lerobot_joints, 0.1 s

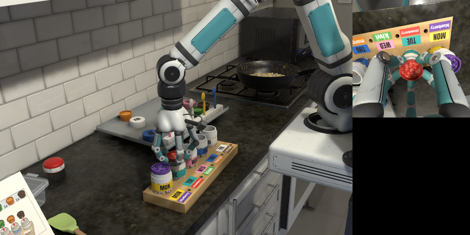R joints -41 15 117 0 48 10, 406 300 97, 0 0 -100, 86 51 0, 45, tips 0 -31 146, 29 -10 146, 19 24 146, -18 24 146, -29 -9 147. Torso joints 701. Base. Camera -152 1090 616, 53 -76 -38, -83 -56 -4
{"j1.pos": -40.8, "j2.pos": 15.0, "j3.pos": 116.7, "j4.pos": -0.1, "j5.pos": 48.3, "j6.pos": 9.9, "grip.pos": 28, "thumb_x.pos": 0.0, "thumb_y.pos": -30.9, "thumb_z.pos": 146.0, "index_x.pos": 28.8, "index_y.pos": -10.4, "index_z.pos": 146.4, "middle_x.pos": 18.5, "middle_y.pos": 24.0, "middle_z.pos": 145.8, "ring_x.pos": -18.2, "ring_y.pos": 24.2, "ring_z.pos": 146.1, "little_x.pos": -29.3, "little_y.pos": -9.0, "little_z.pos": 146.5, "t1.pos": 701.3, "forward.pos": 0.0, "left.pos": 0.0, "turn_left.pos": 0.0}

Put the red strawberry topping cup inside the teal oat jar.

{"j1.pos": -40.8, "j2.pos": 15.0, "j3.pos": 116.8, "j4.pos": -0.1, "j5.pos": 48.3, "j6.pos": 10.0, "grip.pos": 19, "thumb_x.pos": 0.0, "thumb_y.pos": -21.6, "thumb_z.pos": 142.5, "index_x.pos": 15.3, "index_y.pos": -5.8, "index_z.pos": 140.9, "middle_x.pos": 11.0, "middle_y.pos": 14.0, "middle_z.pos": 141.3, "ring_x.pos": -11.7, "ring_y.pos": 12.2, "ring_z.pos": 141.1, "little_x.pos": -14.7, "little_y.pos": -3.2, "little_z.pos": 140.5, "t1.pos": 701.3, "forward.pos": 0.0, "left.pos": 0.0, "turn_left.pos": 0.0}
